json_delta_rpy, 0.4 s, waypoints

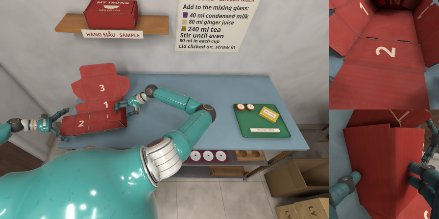R 468 -100 60, 5 77 -64, 3 63 77, 73, tips 0 -46 145, 12 44 147, -12 44 146. L 480 200 22, 9 -90 -43, -100 -9 -3, 126, tips 0 101 126, 12 -101 130, -12 -103 129. Base. Camera -121 -193 833, 57 -16 -80, -24 -97 2

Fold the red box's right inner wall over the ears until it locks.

{"right": {"position": {"x": -0.6, "y": -2.2, "z": -5.1}, "rotation": {"roll": -0.7, "pitch": 0.3, "yaw": 0.0}, "grip": 0.46, "index": {"index_x": 0.0, "index_y": -10.1, "index_z": -0.1}, "middle": {"middle_x": 0.0, "middle_y": -7.0, "middle_z": -0.1}}, "left": {"position": {"x": 9.6, "y": -30.3, "z": -6.7}, "rotation": {"roll": -0.1, "pitch": 0.0, "yaw": 0.6}, "thumb": {"thumb_x": 0.0, "thumb_y": 0.8, "thumb_z": -0.9}, "index": {"index_x": 0.0, "index_y": -1.5, "index_z": -1.4}, "middle": {"middle_x": 0.0, "middle_y": -0.3, "middle_z": 0.2}}, "base": {"forward": -0.1, "left": 0.2, "turn_left": 0.0}}
